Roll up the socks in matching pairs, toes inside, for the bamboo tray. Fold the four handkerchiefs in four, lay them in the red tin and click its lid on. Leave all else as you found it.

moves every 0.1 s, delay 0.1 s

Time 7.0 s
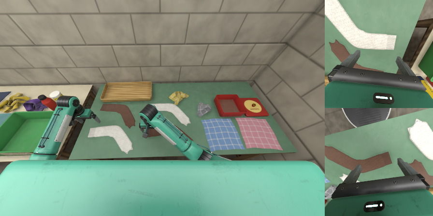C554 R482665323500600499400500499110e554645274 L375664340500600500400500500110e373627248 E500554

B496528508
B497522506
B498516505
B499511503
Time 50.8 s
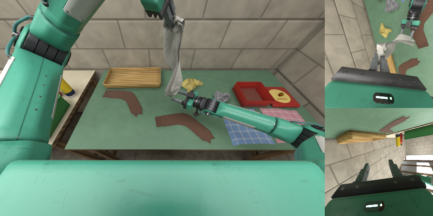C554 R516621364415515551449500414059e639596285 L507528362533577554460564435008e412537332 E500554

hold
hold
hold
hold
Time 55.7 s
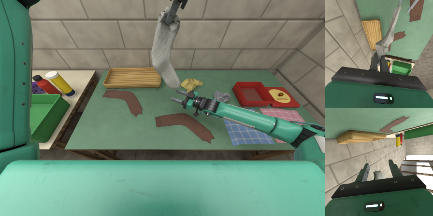C554 R516622364415515551449500414059e638596285 L505529370467585541469531410008e435495319 E500554

R493499498498497497500
R493500497498496495500
R496500497498496494500
R499501498497496494500
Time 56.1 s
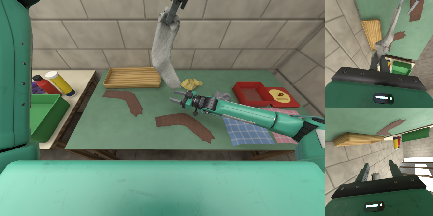C554 R514622363414519547452499412059e638589291 L505529370467585541469531410008e435495319 E500554

R501502498497497494500
R504502500497498494500
R505502500497499494500
R506501501498499495500
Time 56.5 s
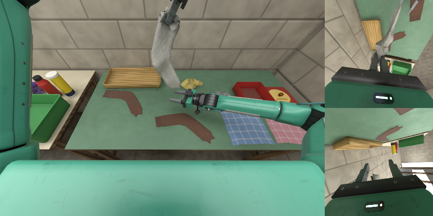C554 R514623363414530541457500410059e639576297 L505529370467585541469531410008e435495319 E500554

R505501500499499496500
R504500500499500497500
hold
hold
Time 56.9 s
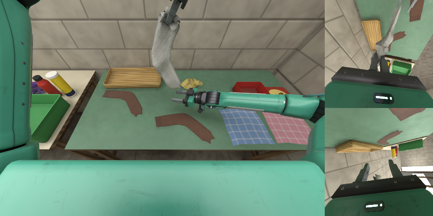C554 R517624364415536540458500409059e639568300 L505529370467585541469531410008e435495319 E500554

hold
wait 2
R497499499
hold
hold
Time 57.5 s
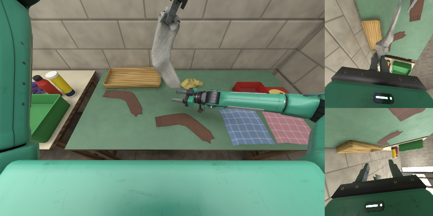C554 R516624364416536540458500409059e639568300 L505529370467585541469531410008e435495319 E500554

hold
L501500495500503500500e500496497
L503502491500507500500e497492494
L503503488500510500500e494491493
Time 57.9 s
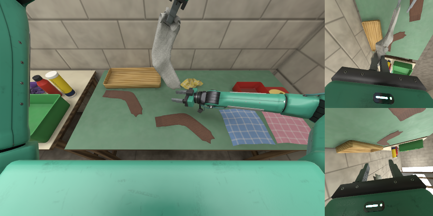C554 R516624364416536540458500409059e639568300 L505529369468585542467531411008e435494318 E500554

L504505486500512500500e492495496
L503506488500510500500e493500500
L502507491499507500500e495504503
L501510495499504500500e497505504
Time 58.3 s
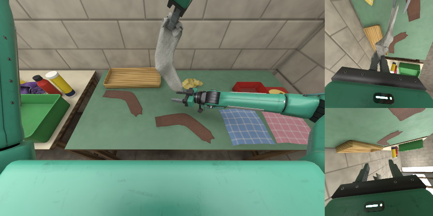C554 R516624364416536540458500409059e639568300 L507532365475585546454531417008e432491316 E500554

L500512498e499506504
L499514499e499507505
L499515499e499507505
L498514498
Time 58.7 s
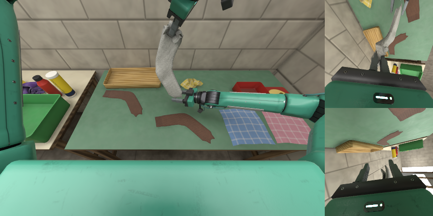C554 R516624364416536540458500409059e638568300 L508537364476585546452531418008e431493317 E500554

L498510498
L499504498
L499501498
hold
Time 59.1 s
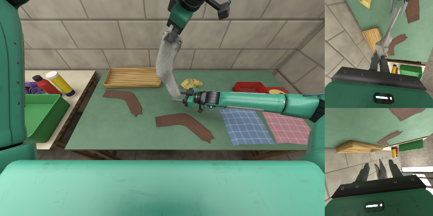C554 R516624364416536540458500409059e639568300 L508541364476585546452531418008e431495318 E500554

hold
hold
hold
hold
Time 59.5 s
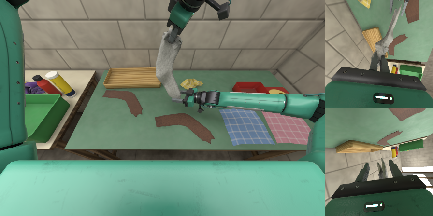C554 R516624364416536540458500409059e639568300 L508542364476585546452531418008e431495318 E500554

hold
hold
hold
hold
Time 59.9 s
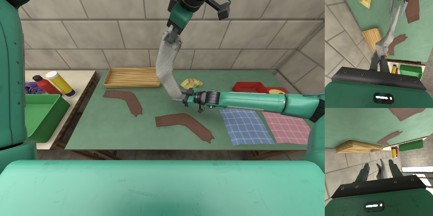C554 R516624364416536540458500409059e639568300 L508541364476585546452531418008e431495318 E500554

hold
hold
hold
hold
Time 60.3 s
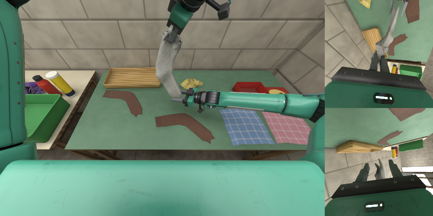C554 R516624364416536540458500409059e639568300 L508541364476585546452531418008e431495318 E500554

hold
hold
hold
hold
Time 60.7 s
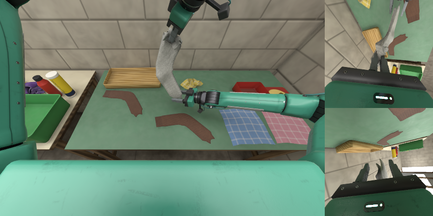C554 R516624364416536540458500409059e639568300 L508541364476585546452531418008e431495318 E500554

hold
hold
hold
hold
